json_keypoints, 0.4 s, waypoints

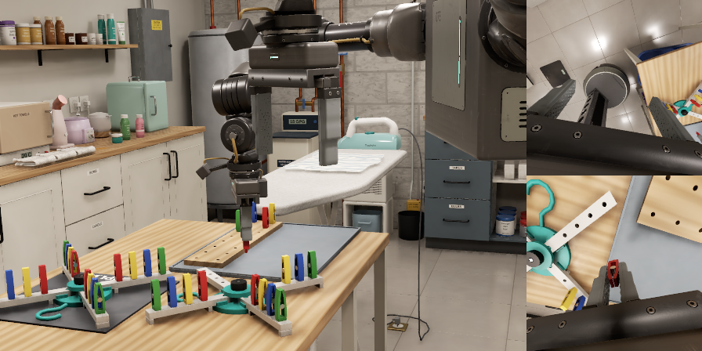R 475 -293 97, 1 0 -100, 15 -99 0, 15. L 383 311 355, 0 0 -100, 60 -80 0, 110. Base. Camera 400 1124 469, 2 -98 -17, -100 -2 -3
{"right": {"points": [474.0, -292.6, 216.6, 472.3, -275.7, 96.6, 477.6, -310.1, 96.7]}, "left": {"points": [383.6, 311.7, 474.6, 422.3, 259.4, 354.6, 344.5, 363.6, 354.6]}, "base": [0.0, 0.0, 0.000]}

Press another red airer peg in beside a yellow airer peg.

{"right": {"points": [434.7, -205.7, 214.4, 430.9, -196.3, 94.4, 438.9, -214.6, 94.3]}, "left": {"points": [383.6, 311.8, 474.7, 422.3, 259.5, 354.8, 344.5, 363.7, 354.7]}}
